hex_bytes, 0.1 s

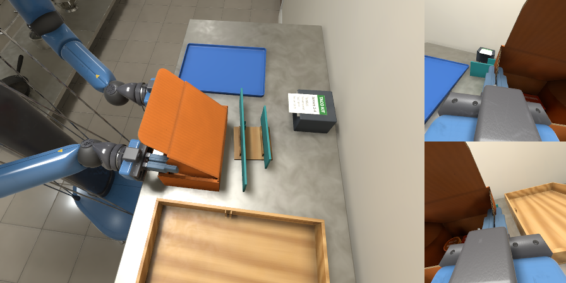R -116 520 207, 98 -2 -18, -18 4 -98, 6. L -87 520 425, 100 -2 -10, -10 -4 -99, 6. Base. Camera 1511, -3 88 47, 100 4 0

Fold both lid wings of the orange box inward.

7E480B7F681B8237DBF597E37FB7F67D4836833F59800800800
